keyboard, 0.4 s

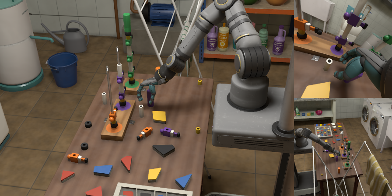R -51 1006 1395, -18 95 -26, -84 -1 55, 35, tips 13 15 104, 20 63 106, 5 63 106. Base. Camera 1069, -3 58 81, 100 4 0

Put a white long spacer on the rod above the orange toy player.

> a9 f12 s15 x1
